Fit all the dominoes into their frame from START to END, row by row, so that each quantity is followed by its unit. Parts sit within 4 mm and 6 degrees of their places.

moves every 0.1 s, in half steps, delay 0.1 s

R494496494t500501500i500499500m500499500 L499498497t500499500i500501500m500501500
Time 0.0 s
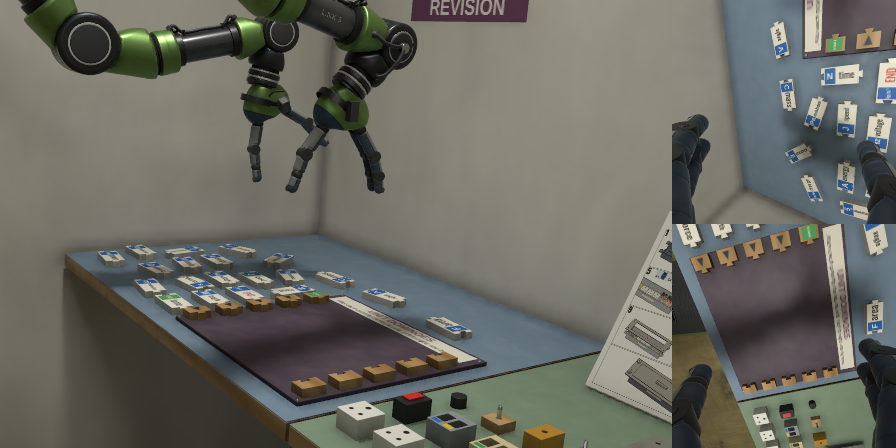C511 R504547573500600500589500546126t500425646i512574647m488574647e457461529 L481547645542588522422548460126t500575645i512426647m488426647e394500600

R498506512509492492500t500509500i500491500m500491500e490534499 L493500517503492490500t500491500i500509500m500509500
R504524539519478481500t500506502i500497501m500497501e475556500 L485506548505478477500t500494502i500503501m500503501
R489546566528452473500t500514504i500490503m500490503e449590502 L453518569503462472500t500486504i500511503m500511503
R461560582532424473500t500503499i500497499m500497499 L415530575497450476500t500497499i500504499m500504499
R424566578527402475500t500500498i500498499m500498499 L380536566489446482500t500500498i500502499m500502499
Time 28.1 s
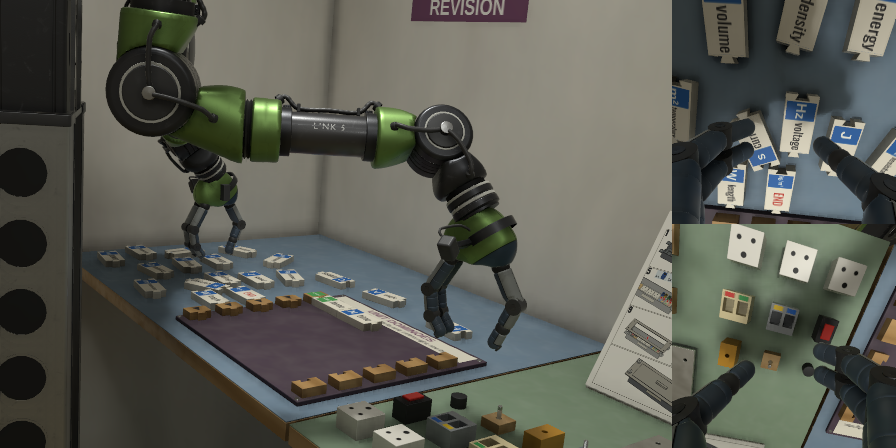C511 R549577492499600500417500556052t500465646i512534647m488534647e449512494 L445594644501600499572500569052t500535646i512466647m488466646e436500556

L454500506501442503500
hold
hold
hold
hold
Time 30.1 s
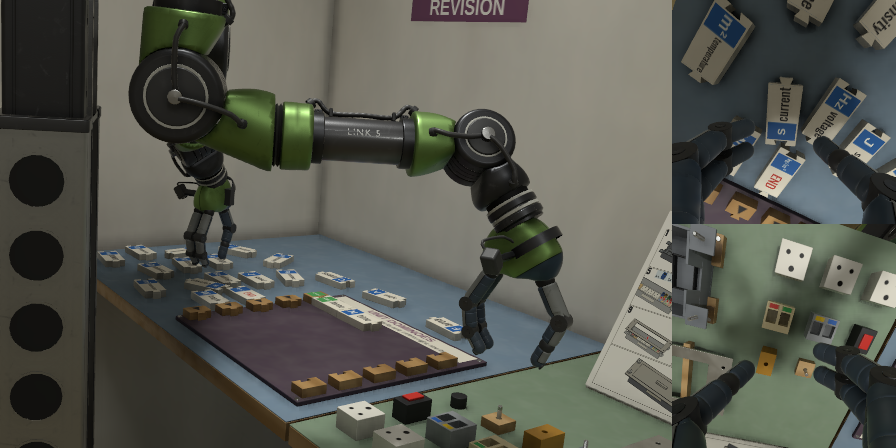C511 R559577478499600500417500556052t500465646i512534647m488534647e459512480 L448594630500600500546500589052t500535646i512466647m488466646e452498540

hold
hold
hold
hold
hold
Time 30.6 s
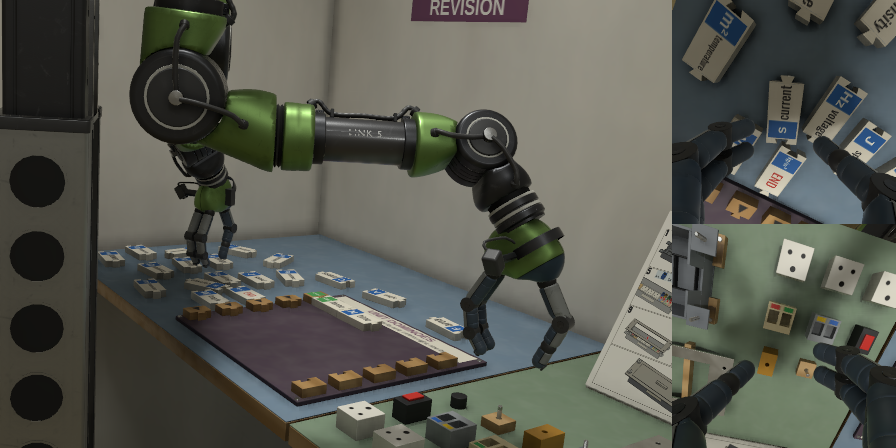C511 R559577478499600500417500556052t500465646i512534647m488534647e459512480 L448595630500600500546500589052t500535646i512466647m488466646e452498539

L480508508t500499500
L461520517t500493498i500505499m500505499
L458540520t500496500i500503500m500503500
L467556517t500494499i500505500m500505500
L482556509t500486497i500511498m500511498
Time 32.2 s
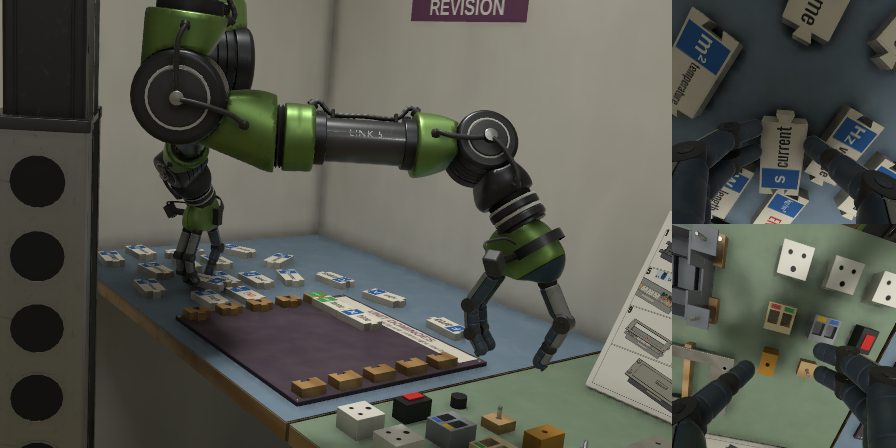C511 R559577478499600500417500556052t500465646i512534647m488534647e459512480 L443603634500600500549500587036t500526645i512473647m488473646e458502549

L619464536500616500500t500488497i500510498
L634484529498626499500i500511497m500510498
L644496511499630497500i500510497m500509498
L649498496499632497500t500489497
L649500475499632497500t500490497i500509498m500508498
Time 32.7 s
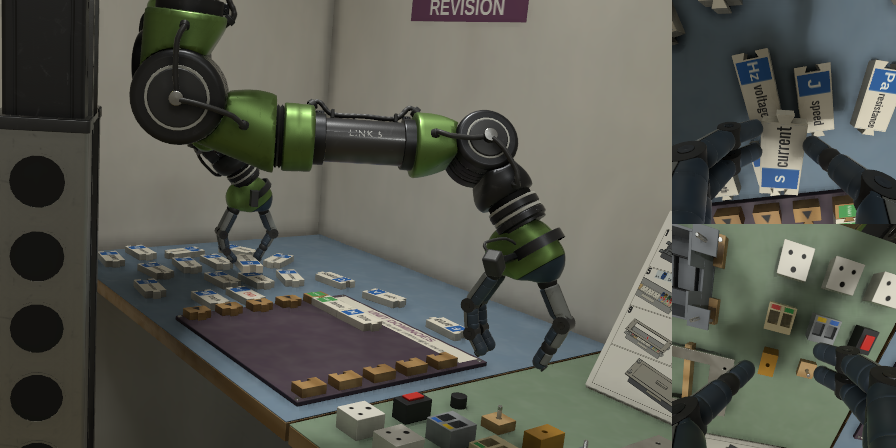C511 R559577478499600500417500556052t500465646i512534647m488534647e459512480 L466595640498600500596501528035t500525645i512473647m488474646e440506556

L648498458499632497500
L644498437497632497500
L641498422497632497500
L632500404496632499500
L626500391496632499500
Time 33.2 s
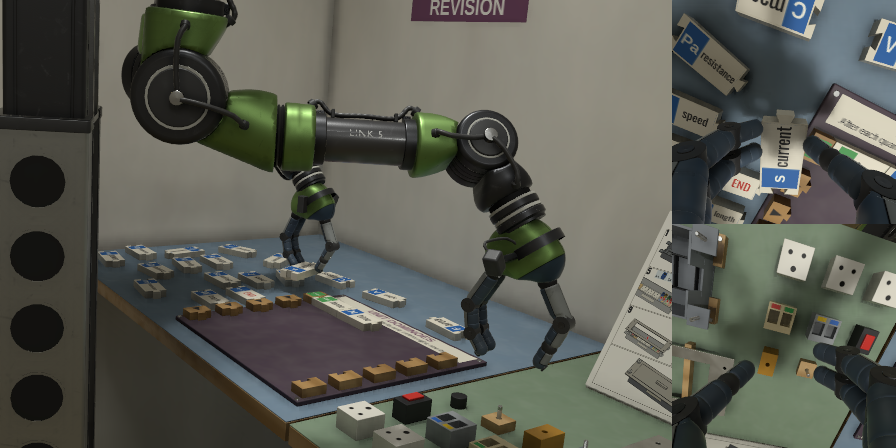C511 R559577478499600500417500556052t500465646i512534647m488534647e459512480 L497595631499600501577502436035t500526645i512473647m488474646e435511576

L615500378496632499500
L607498364496632499500
L592498353496630499500
L580498343496628501500
L568500337496624501500
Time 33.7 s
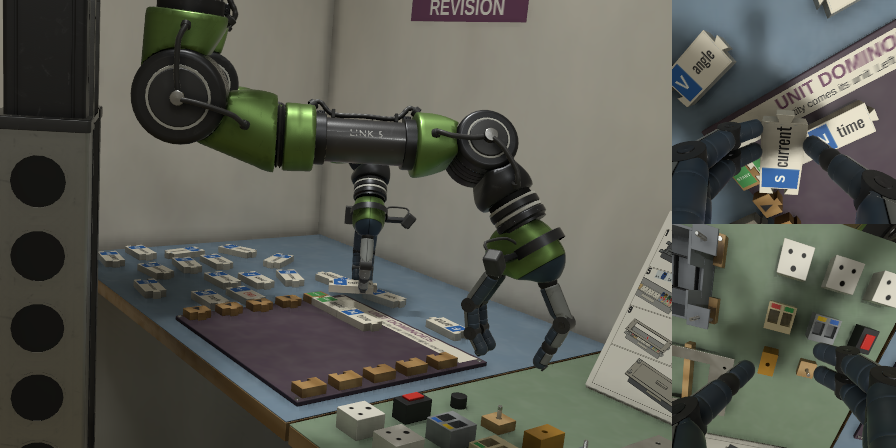C511 R559577478499600500417500556052t500465646i512534647m488534647e459512480 L522595605500600502491502400035t500526645i512473647m488474646e448512590

L554506339496618501500
L535524364496596501500
L521540397497570501500
L508536442498540499500
L502520473
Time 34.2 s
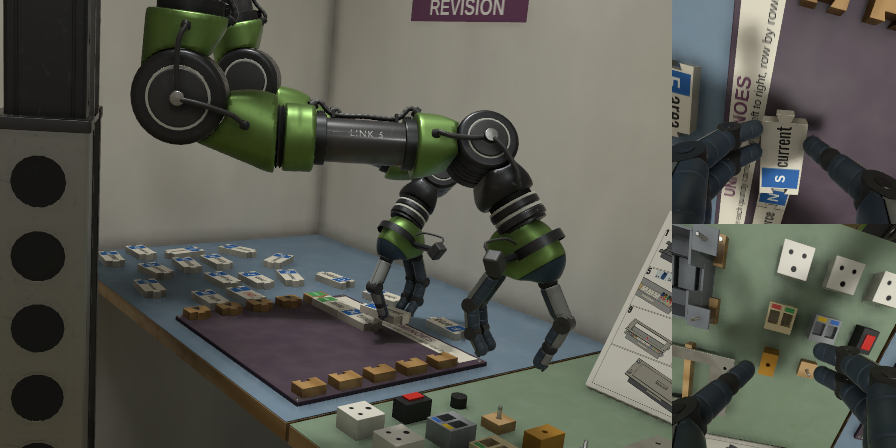C511 R559577478499600500417500556052t500465646i512534647m488534647e459512480 L533599575500600501424500435035t500526645i512473647m488474646e467509588

L498506493498506499500
hold
hold
hold
L500498500
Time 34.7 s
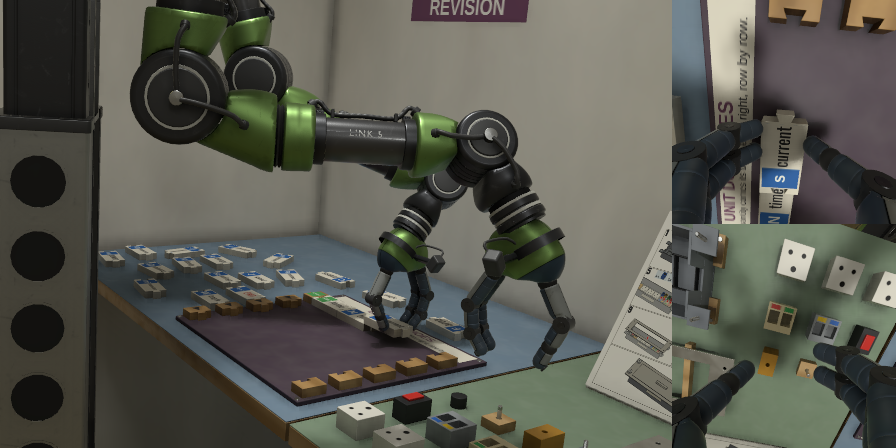C511 R559577478499600500417500556052t500465646i512534647m488534647e459512480 L533602572500600500419500442035t500526645i512473647m488474646e470509587

hold
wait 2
L497498501500502500500
L497498501500504500500
L497502501
L498506499
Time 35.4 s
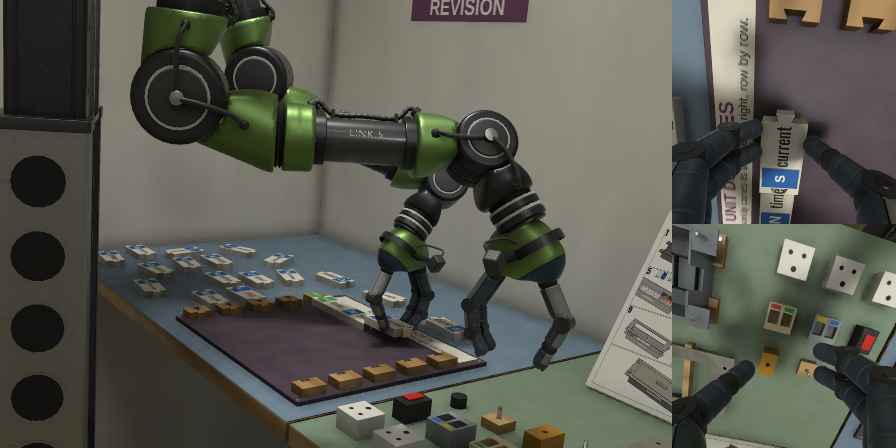C511 R559577478499600500417500556052t500465646i512534647m488534647e459512480 L533601572500600500418500443035t500526645i512473647m488474646e470509587

L498512499
L498516499t500493499i500506499m500506499
L497516501t500498500i500502500m500502500
L497514501t500501500i500499500m500499500
Lt500502500i500498500m500498500
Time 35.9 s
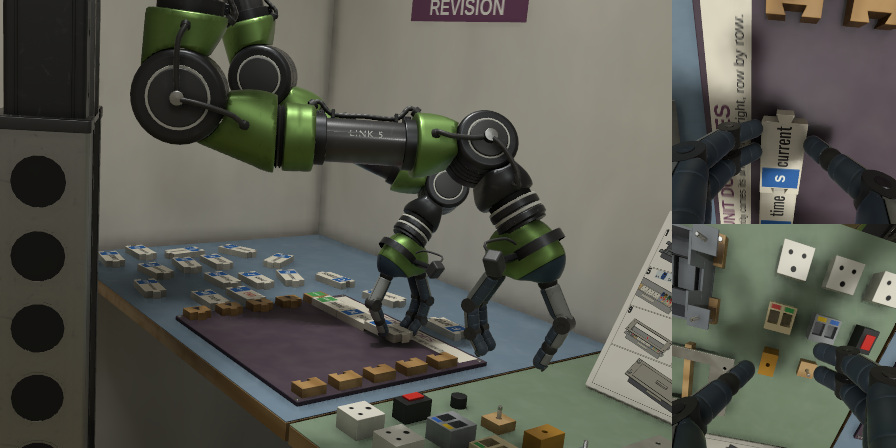C511 R559577478499600500417500556052t500465646i512534647m488534647e459512480 L533604572500600500418500443036t500526645i512473647m488473647e472508587

L498504499i500498500m500498500
hold
L498500499
Lt500501500
Lt500502500
L497488501
L497466501
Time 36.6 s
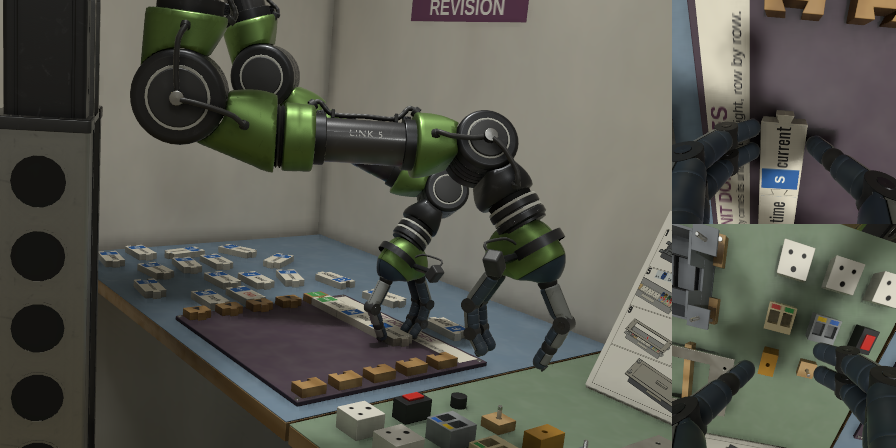C511 R559577478499600500417500556052t500465646i512534647m488534647e459512480 L533605572500600500418500443041t500529646i512471647m488471647e473508587

L487448515t500505500i500495500m500495500
L467440538499500496500t500505500
L440450569499500489500
L414470596501498484500
L397486616504498482500
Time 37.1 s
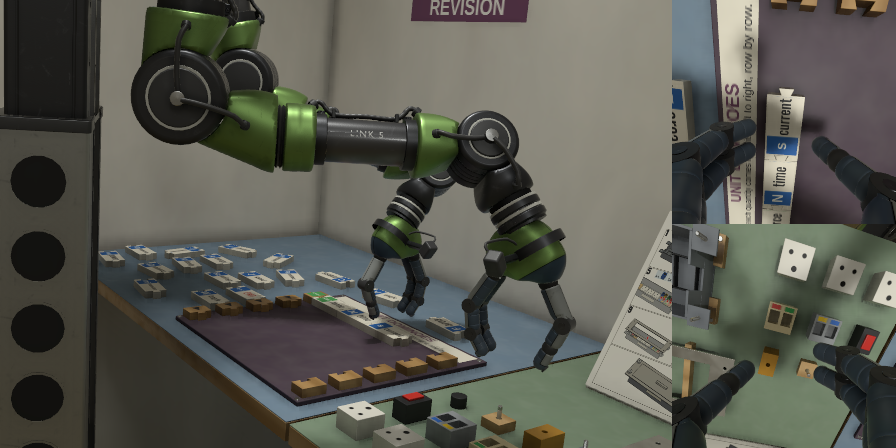C511 R559577478499600500417499556052t500465646i512534647m488534647e459512480 L529596577502600500418502443050t500534646i512467647m488467647e461511588

L390496624506498487500
L390498624507498492500
L392500625508498496500
L392500625508500501500
L392500625510500503500
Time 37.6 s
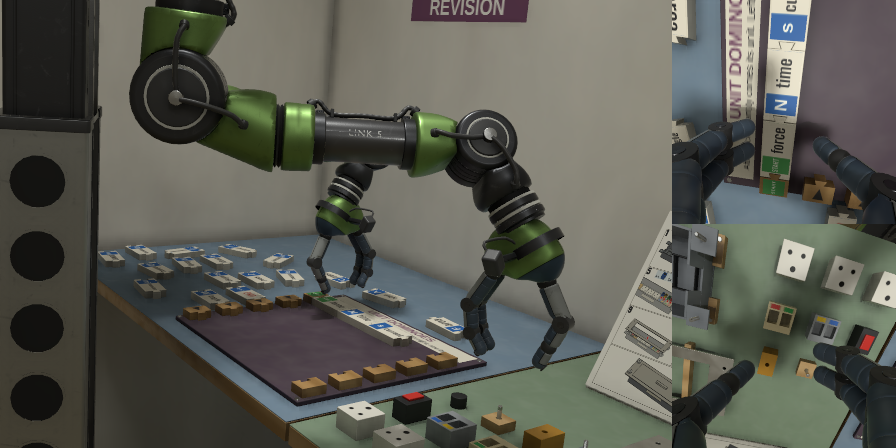C511 R559577478499600500417500556052t500465646i512534647m488534647e459512480 L508594603512599502419511442051t500535646i512466647m488467647e437512586

L390500624511498506500
L390500624511498506500
L390500626508498507500
L390500626508498509500
L392500627505498510500
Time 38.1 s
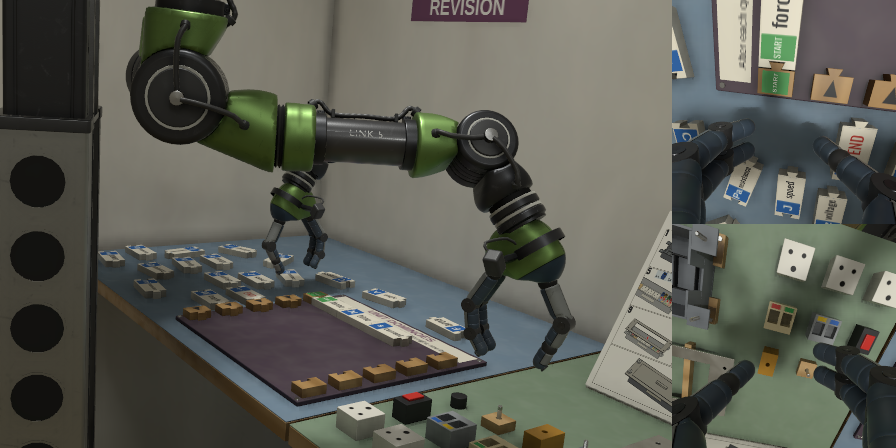C511 R559577478499600500417500556052t500465646i512534647m488534647e459512480 L486594629510599507419512442051t500535646i512466647m488467647e435511579

L392500627503500509500
L392500627499500510500
L392500627494500511500
L391500629490498511500
L391500629487498508500
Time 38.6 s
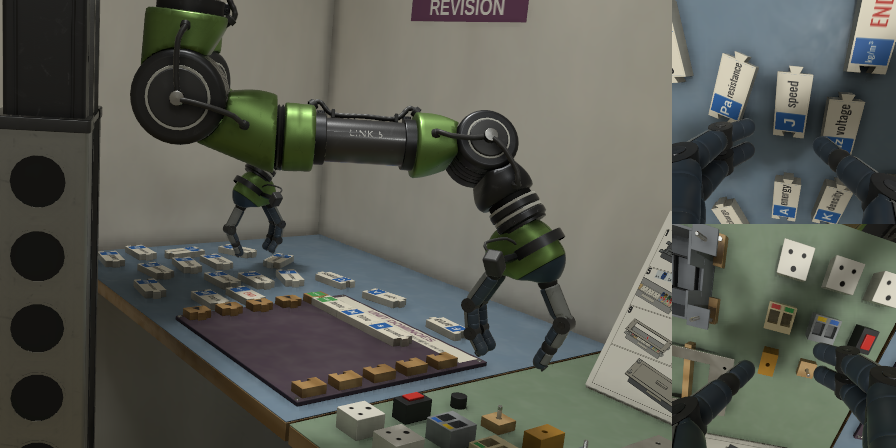C511 R559577478499600500417499556052t500465646i512534647m488534647e459512480 L464595656504600507419508441051t500535646i512466647m488467647e443512587

L399506617489498507500
L417518595
L442522563497500503500
L469516532
L486506512
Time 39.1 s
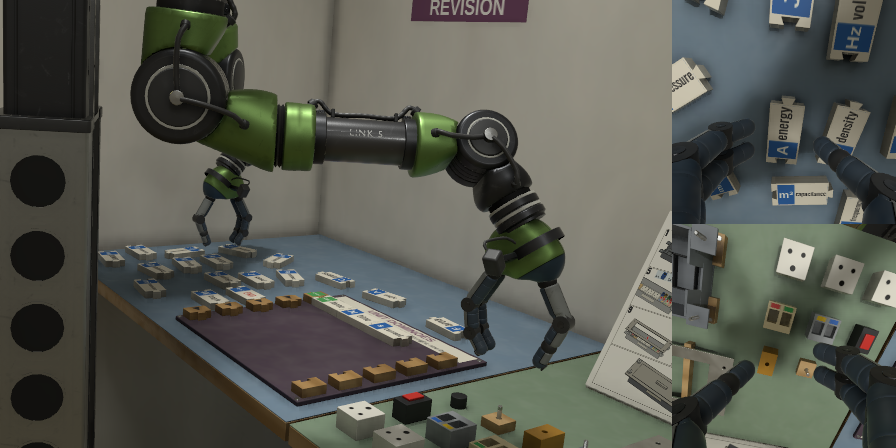C511 R559577478499600500417500556052t500465646i512534647m488534647e459512480 L445597679501600500420500440051t500535646i512466647m488467647e447510610

hold
hold
hold
L499522497i500501500m500501500
L499546497t500495499i500504499m500504499
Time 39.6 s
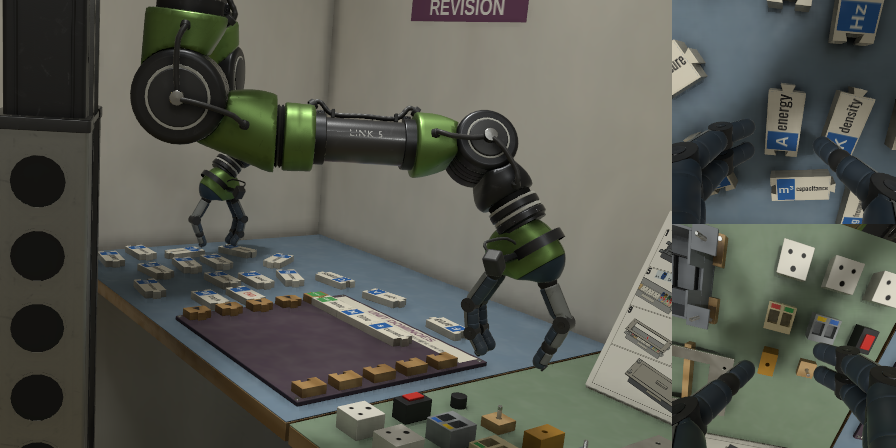C511 R559577478499600500417500556052t500465646i512534647m488534647e459512480 L443598681500600500420500440051t500535646i512466647m488467647e447509612

L499554497500502500500t500497500i500504500m500504500
L499548497t500494499i500504499m500504499
L499530497t500486497i500511498m500511498
L499516497t500496500i500505500m500504500
Lt500502501i500503501m500499501
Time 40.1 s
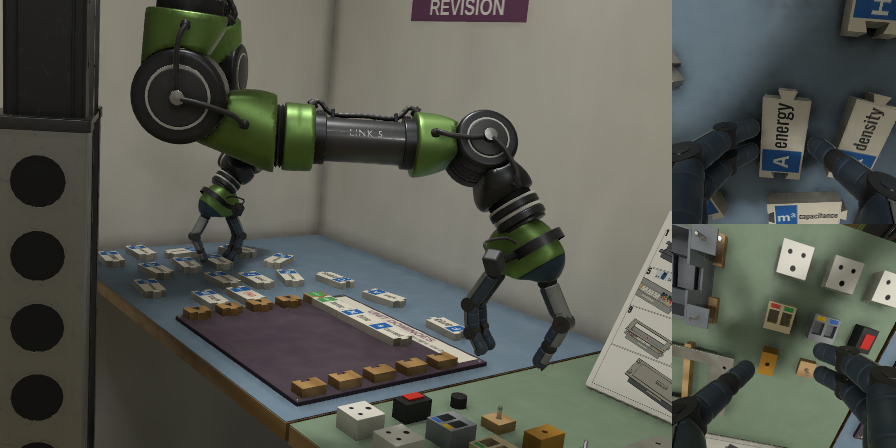C511 R559577478499600500417500556052t500465646i512534647m488534647e459512480 L443608680500600500419500441038t500527644i512472646m488472646e448508618

L499496497t500494499i500504500m500504500
L499472496t500483495i500511497m500512497
L506446487t500477491i500516495m500517495
L531432457503500499500t500481493i500515495m500515495
L559432422504500499500t500482495m500516496
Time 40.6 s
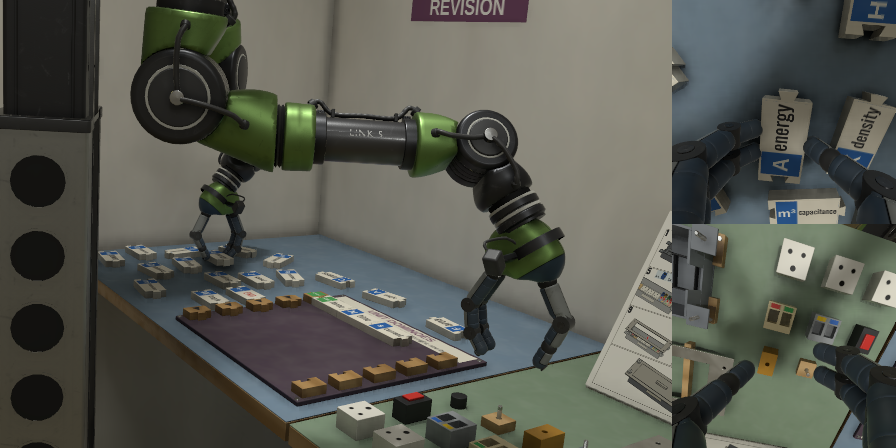C511 R559577478499600500417500556052t500465646i512534647m488534647e459512480 L444604680500600500419500441035t500525644i512473646m488473646e448508615

L583450392509500497500t500484495i500515496m500515496
L594470377514500496500t500485495i500514496m500514496
L599488370513500494500t500485496i500513497m500513497
L601496369509500490500t500486496
L601498371506500489500i500512497m500512497
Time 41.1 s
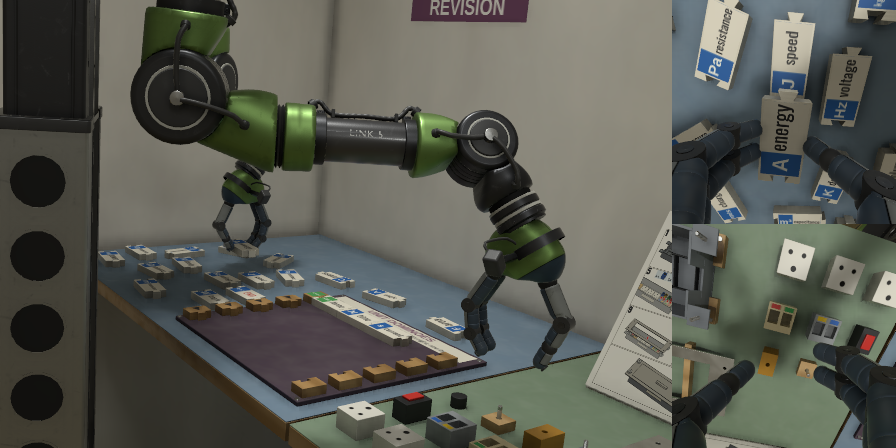C511 R559577478499600500417500556052t500465646i512534647m488534647e459512480 L460595660501600507419505441035t500525644i512473646m488473646e445512590

L601500371501502490500
L601500371497502489500t500487496
L601500369495502490500m500511497
L601500369492500491500i500511497
L603500371492500493500t500488497
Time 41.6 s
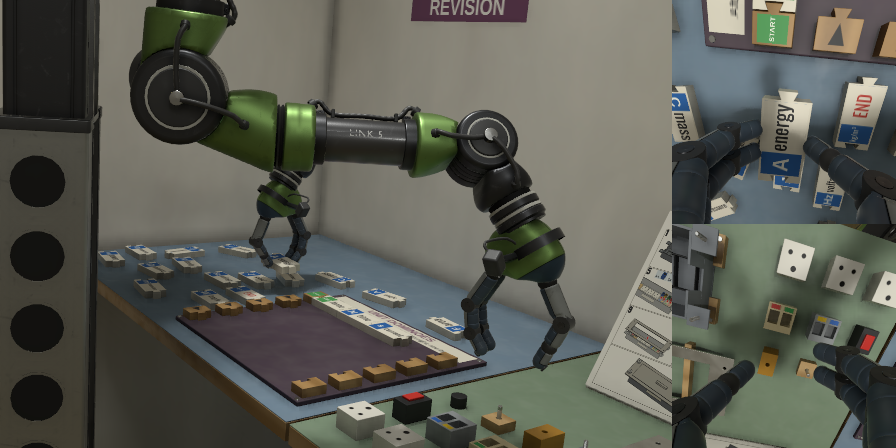C511 R559577478499600500417500556052t500465646i512534647m488534647e459512480 L482595633507599510419511442035t500525644i512473646m488473646e435511579

L603500371492500493500
L603500371489502494500
L603498371
L603498371490502499500
L603498369491500503500
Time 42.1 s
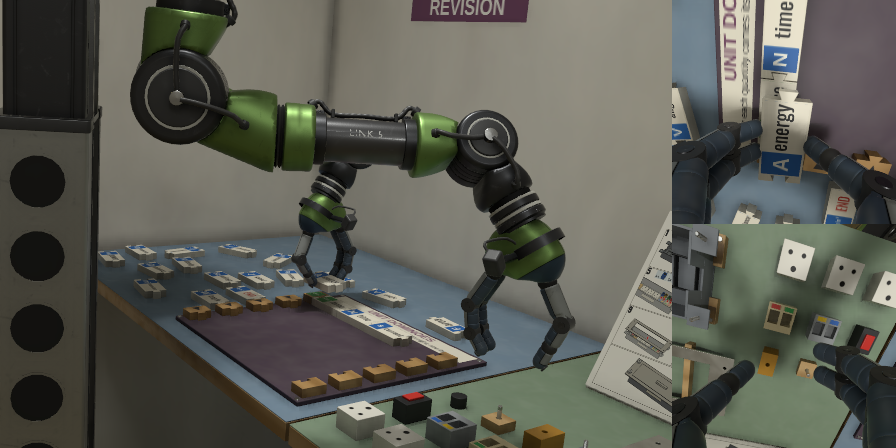C511 R559577478499600500417500556052t500465646i512534647m488534647e459512480 L504595606510599505419511442035t500525645i512474646m488473646e436512585

L603500369490500505500
L605498370493500510500
L605498370494500513500
L605502370496500513500
L599510375497500510500
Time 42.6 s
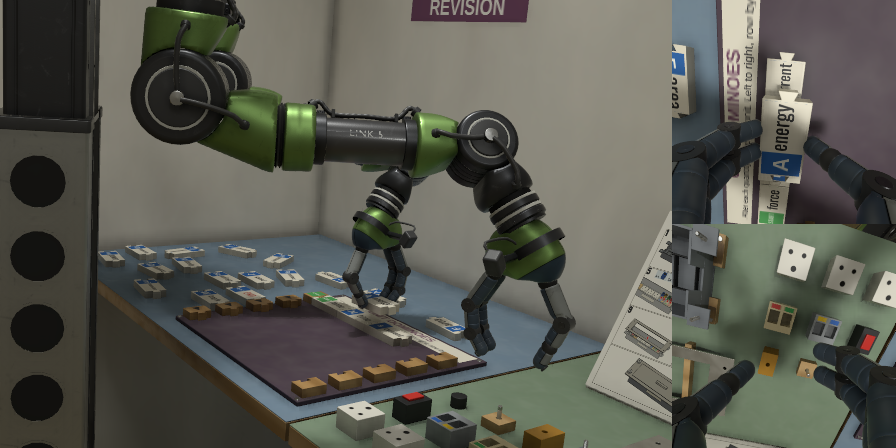C511 R559577478499600500417500556052t500465646i512534647m488534647e459512480 L524595582506600501419506442035t500526645i512474646m488474646e456511588

L576524401498500506500
L549536432
L524530466
hold
Lm500510498
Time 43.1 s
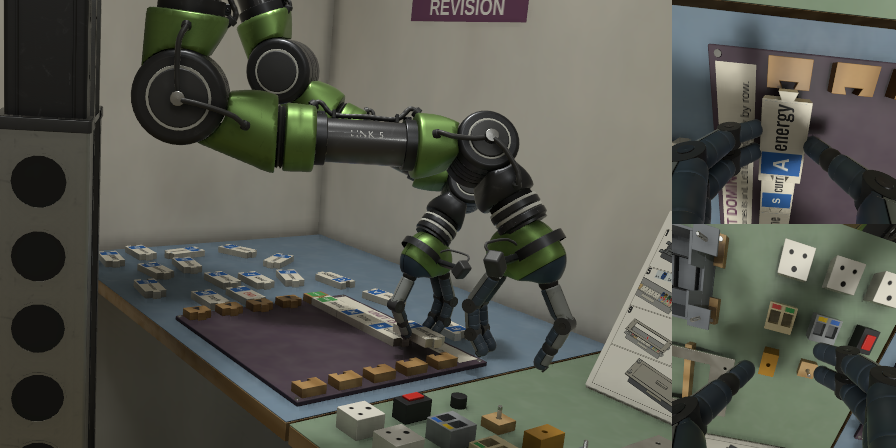C511 R559577478499600500417499556052t500465646i512534647m488534647e459512480 L542601560500600501419500442035t500526645i512474646m488474646e480505582

hold
hold
hold
L499502497
L499506497
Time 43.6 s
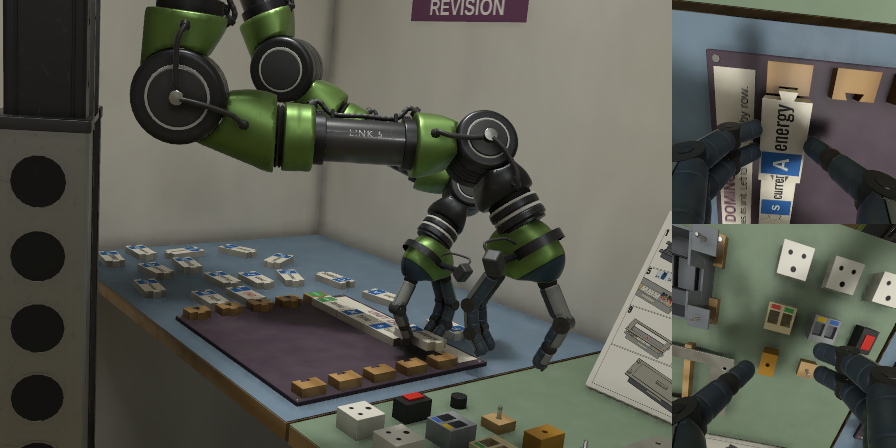C511 R559577478499600500417500556052t500465646i512534647m488534647e459512480 L542601560500600500419500442035t500525645i512474646m488473646e481504582

L498508499t500488497
L498510499
L497512501
L497516501t500491498i500508498m500507499
L497518501t500497499i500503499m500502499
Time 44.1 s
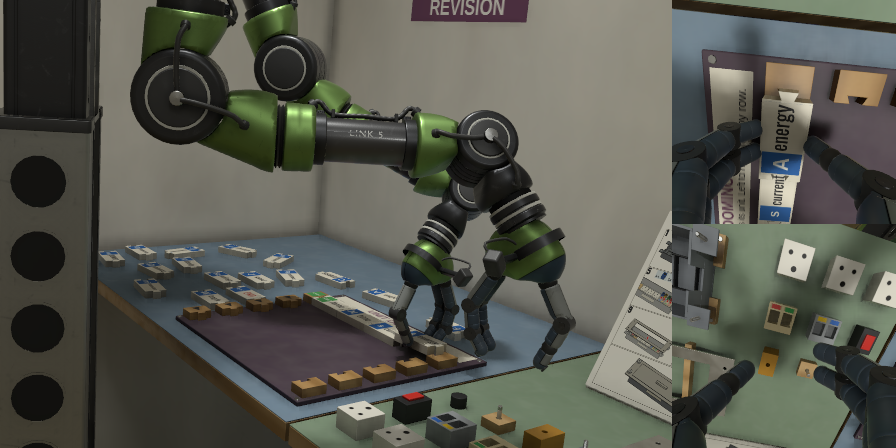C511 R559577478499600500417500556052t500465646i512534647m488534647e459512480 L542603559500600500419500442035t500526645i512474646m488473647e483504582

L498516499t500501500i500499501m500499500
L498514499t500502500i500497501m500498500
Li500498500m500498500
hold
hold
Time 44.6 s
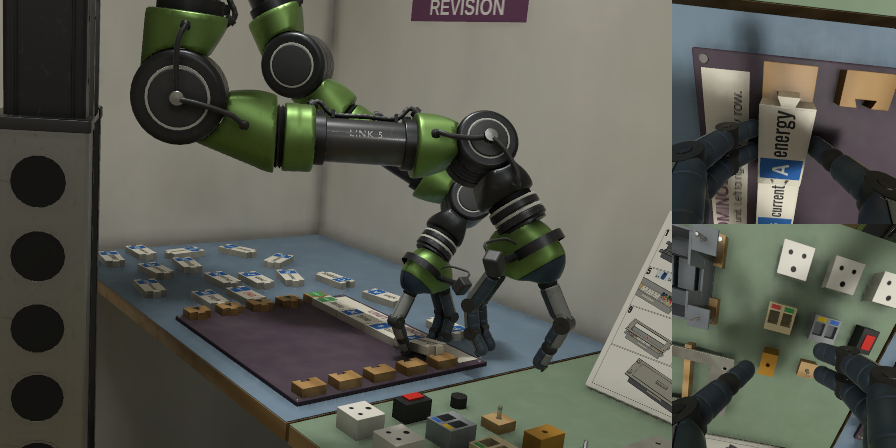C511 R559577478499600500417499556052t500465646i512534647m488534647e459512480 L542606559500600500419500442040t500528645i512471647m488471647e486502581

hold
L497494503495500496500t500502500i500498500m500498500
L496490505488500492500t500503500
L496486507483500488500
L494486506481500488500
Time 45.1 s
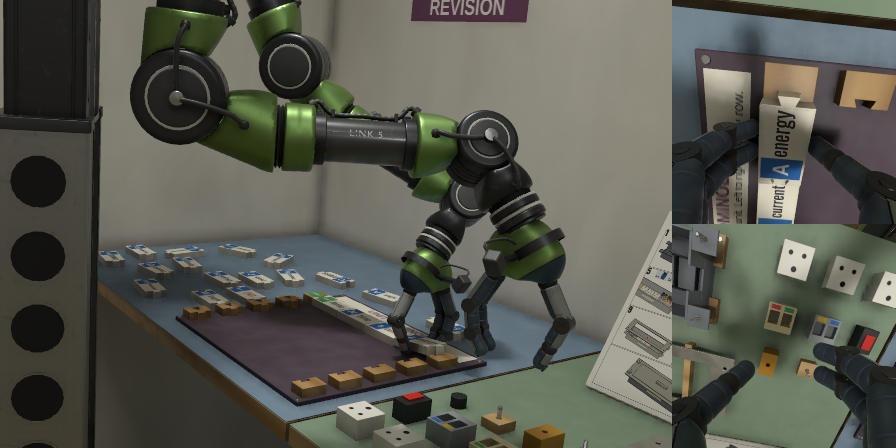C511 R559577478499600500417499556052t500465646i512534647m488534647e459512480 L542606559502600497419500442043t500530645i512470646m488470646e484503582

Lt500501500
L497494501493500496500
hold
Lt500497500i500503500m500504500
Lt500496500i500504500m500505500
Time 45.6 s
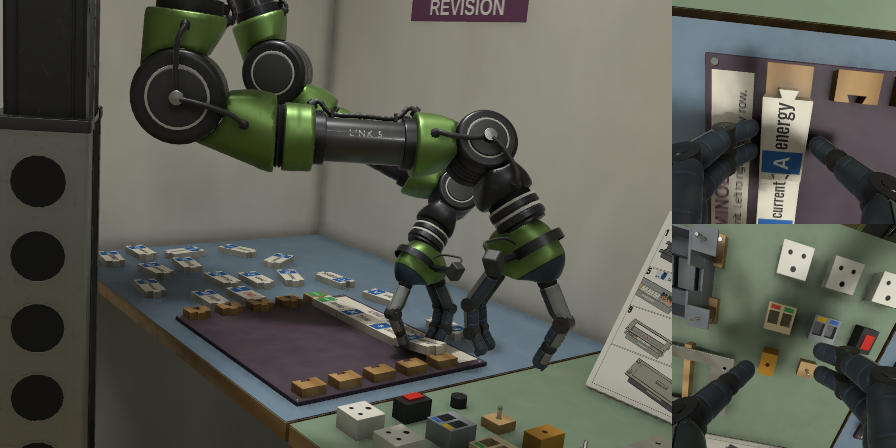C511 R559577478499600500417500556052t500465646i512534647m488534647e459512480 L542604560507599489419499442045t500531645i512470646m488469646e478506585

hold
Lt500497500i500504500m500504500
Lt500492498i500506499m500507498
Lt500483495i500513497m500513496
L497498501t500478492i500516495m500517495
L497492501t500481494i500514496m500515496
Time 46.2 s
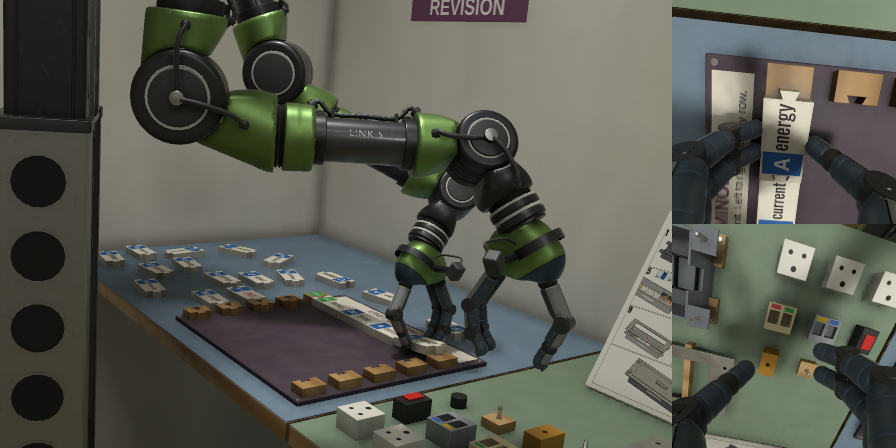C511 R559577478499600500417500556052t500465646i512534647m488534647e459512480 L542604560507599489419499442035t500527645i512474646m488474646e478506585

L497486501i500515496m500516496
L498480499505500504500t500484495i500514496m500515496
L499478497512500508500i500513496m500514496
L499486496517500512500t500486496i500512497
L501494498517500512500m500513497
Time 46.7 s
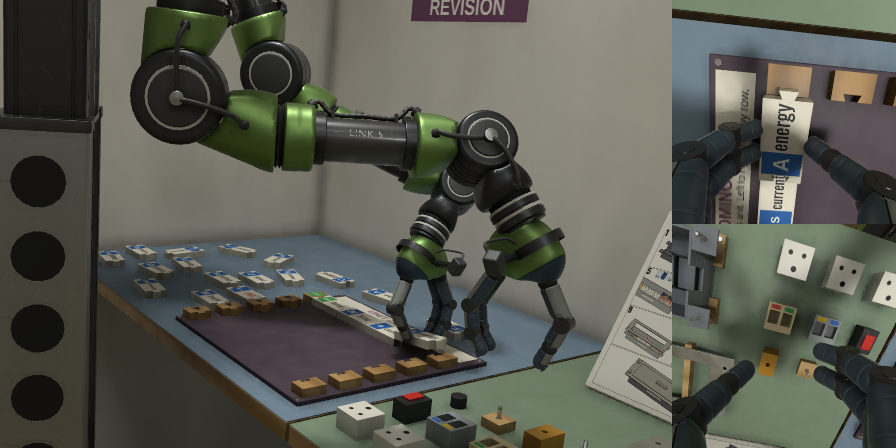C511 R559577478499600500417500556052t500465646i512534647m488534647e459512480 L542601560505599491419499442035t500526644i512474646m488474646e477506584

L501502498512500508500
hold
Lt500487497
L497500501i500511497m500512497
hold
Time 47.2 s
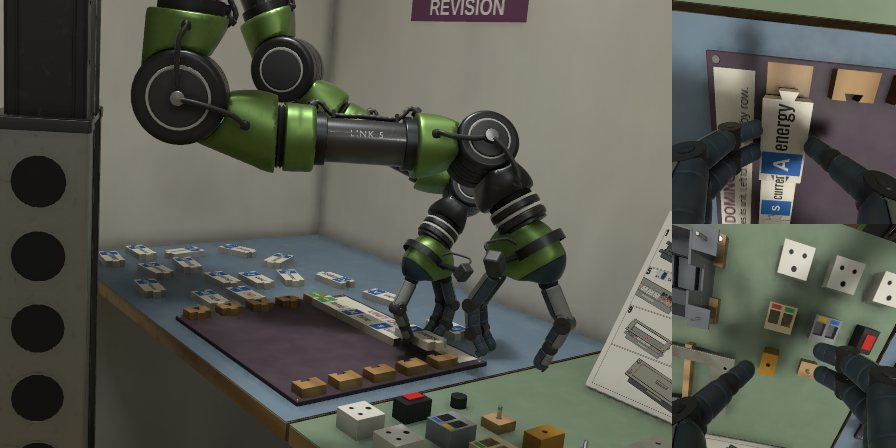C511 R559577478499600500417499556052t500465646i512534647m488534647e459512480 L542601560500600500419500442035t500526644i512474646m488474647e481504582

hold
Lt500488496i500510497m500511497
Lt500488497i500510498
L498500499t500489497i500509498m500510497
L500504500
L500506500500502500500
L500508500
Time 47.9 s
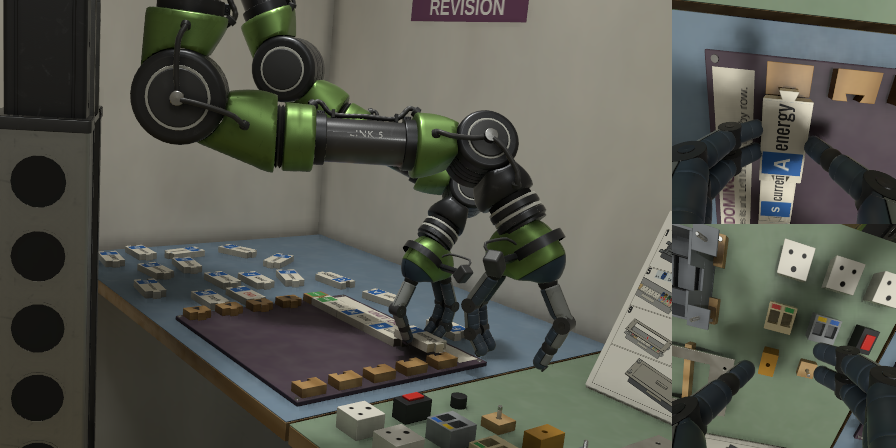C511 R559577478499600500417499556052t500465646i512534647m488534647e459512480 L542602560500600500419500442035t500526645i512474646m488474646e482504582

L498510499
L498514499
L498516499t500494499i500505499m500505499
L500518500t500500501i500500501m500501500
L500514500t500502500i500498500m500498500
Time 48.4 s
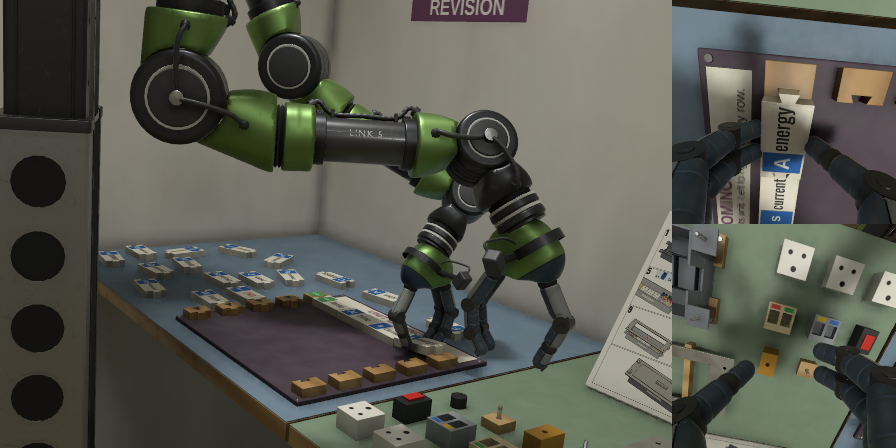C511 R559577478499600500417500556052t500465646i512534647m488534647e459512480 L542605560500600500418500442036t500527645i512474646m488474646e484503582

Li500498500m500498500
Lt500501499
hold
hold
hold
